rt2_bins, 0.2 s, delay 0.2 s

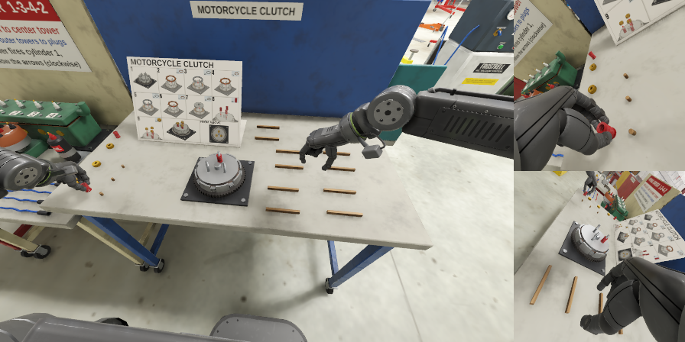R 488 -101 153, 1 0 -100, 34 94 0, 27, tips 13 12 105, 12 66 105, 5 37 62, -8 34 55, -18 33 50. L 423 557 53, 0 0 -100, -87 -49 0, 9, tips 13 -29 104, 20 -51 105, 5 -50 104, -8 -34 50, -18 -34 45. Base. Camera 131 10 509, 66 7 -75, 10 -99 0

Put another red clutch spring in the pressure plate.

0 128 128 128 128 128 128 170 128 128 128 128 128 128 128 128 128 128 128 128 128 128 128 136 92 141 127 128 117 255 127 129 128 128 128 128 128 128 128 128 127 128 128 127 128 128 128 128
